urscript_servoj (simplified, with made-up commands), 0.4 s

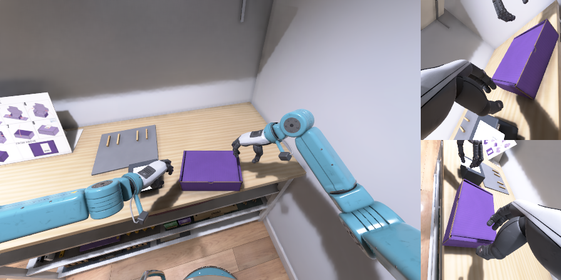R joints 38 25 -27 100 56 -85 -26, 487 -132 967, 0 0 -100, 47 88 0, 50, tips 15 14 124, 21 79 125, 4 80 125. L joints 43 60 -76 130 -1 -49 59, 424 165 929, 35 -5 -94, -80 51 -32, 29, tips 16 -26 124, 21 -68 125, 4 -70 125. Torso joints 371. Base. Head 0 46. Camera 128 0 1428, 70 0 -72, 0 -100 0
right: servoj([0.6665, 0.4297, -0.4677, 1.7506, 0.9837, -1.4786, -0.4493])
right: rq_move(122)
right: set_thumb([0.015, 0.014, 0.124])
right: set_index([0.021, 0.079, 0.125])
right: set_middle([0.004, 0.080, 0.125])
left: servoj([0.7437, 1.0465, -1.3192, 2.2636, -0.0146, -0.8479, 1.0344])
left: rq_move(179)
left: set_thumb([0.016, -0.026, 0.124])
left: set_index([0.021, -0.068, 0.125])
left: set_middle([0.004, -0.070, 0.125])
set_torso([0.371])
set_base([0.000, 0.000, 0.0000])
set_head([0.0005, 0.8016])

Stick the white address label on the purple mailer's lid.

right: rq_move(123)
left: servoj([0.4048, 1.0282, -1.2391, 2.2819, -0.6480, -0.9987, 1.3883])
left: rq_move(177)
left: set_thumb([0.015, -0.025, 0.124])
left: set_index([0.021, -0.069, 0.125])
left: set_middle([0.004, -0.069, 0.125])
